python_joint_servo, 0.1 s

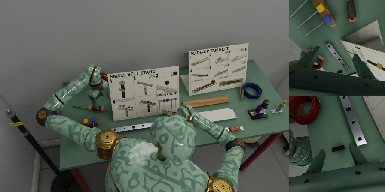R joints 79 14 -78 101 -111 85 -64, 372 94 62, -30 51 -81, 86 51 0, 62. L joints 88 96 -58 120 -118 131 61, 331 429 195, -3 -15 -99, 99 -17 0, 86. Torso joints 277. Base. Camera -253 -62 1188, 57 24 -79, 42 -91 3
right.servo_j([1.376, 0.251, -1.361, 1.769, -1.941, 1.478, -1.114])
right.gripper.move(0.062)
left.servo_j([1.530, 1.675, -1.004, 2.094, -2.054, 2.295, 1.063])
left.gripper.move(0.086)
torso.move(0.277)
base.move(0.000, 0.000, 0.000)

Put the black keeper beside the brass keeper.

right.servo_j([1.371, 0.206, -1.402, 1.717, -1.940, 1.476, -1.179])
left.servo_j([1.529, 1.735, -1.045, 1.981, -2.005, 2.194, 1.273])
